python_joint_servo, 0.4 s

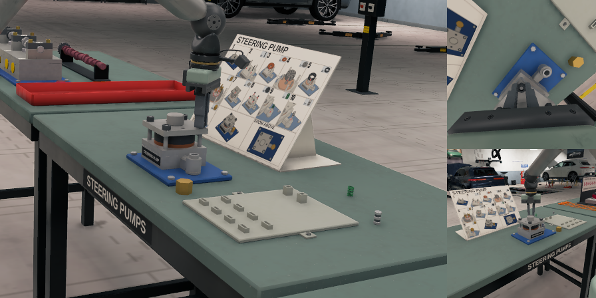R joints -10 34 -16 90 11 57 38, 602 -4 106, 0 0 -100, -72 -69 0, 16. Torso joints 516. Base. Camera -182 -1392 460, 50 83 -25, 86 -50 7
arm.servo_j([-0.183, 0.594, -0.272, 1.571, 0.183, 1.001, 0.663])
arm.gripper.move(0.016)
torso.move(0.516)
base.move(0.000, 0.000, 0.000)

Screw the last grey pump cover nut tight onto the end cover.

arm.servo_j([-0.326, 0.623, -0.481, 1.577, 0.325, 1.019, 1.484])
arm.gripper.move(0.000)
